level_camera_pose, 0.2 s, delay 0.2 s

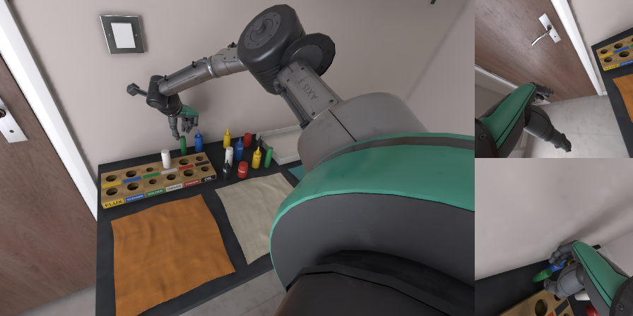R -158 418 627, -2 100 5, 36 -4 93, 34, tips 15 22 124, 24 71 125, 6 72 125, -10 40 66, -22 40 59. L -358 329 128, 0 100 0, 77 0 -64, 96, tips 15 12 123, 21 -106 124, 4 -106 125, -13 -107 122, -28 -104 102. Base. Head -50 35. Camera 521, 5 63 77, 100 -8 0
R461604407498600505536496593034t500500500i500500500m500500500r500500500l500500500 L410582282500600500577500436096t500500500i500500500m500500500r500500500l500500500 B500500500 E500500

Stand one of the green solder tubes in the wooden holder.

R460611407497600505537496593029t500506500i500498500m500498500r500501500l501500499
